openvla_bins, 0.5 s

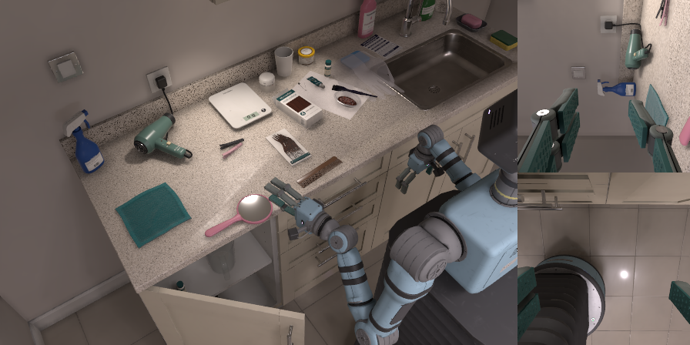R 549 31 1664, 4 62 78, 84 -44 31, 120. L 44 57 1309, -73 -48 48, 6 65 76, 51. Camera 2111, -7 -65 -75

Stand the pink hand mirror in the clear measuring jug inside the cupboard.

131 152 156 128 128 128 255 131 152 155 128 128 128 107
